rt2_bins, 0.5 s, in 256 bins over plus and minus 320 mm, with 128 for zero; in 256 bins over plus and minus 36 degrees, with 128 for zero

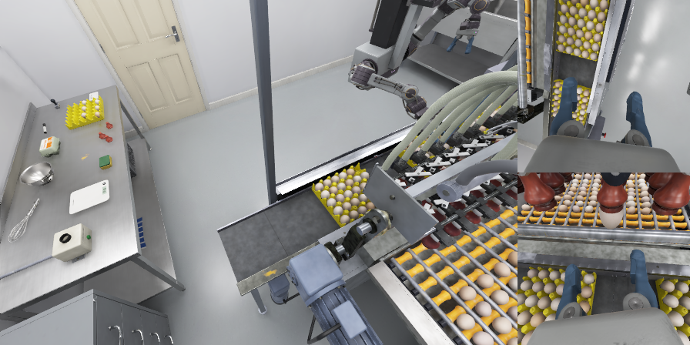R 565 -330 1174, 88 -7 -46, 2 -98 20, 72. L 341 90 1338, 18 -31 -93, -95 21 -25, 72. Base. Camera 721 -1365 1937, -54 32 -78, 60 80 -8

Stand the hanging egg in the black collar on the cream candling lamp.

0 133 126 131 156 87 96 0 128 128 128 128 128 128 0 128 128 128
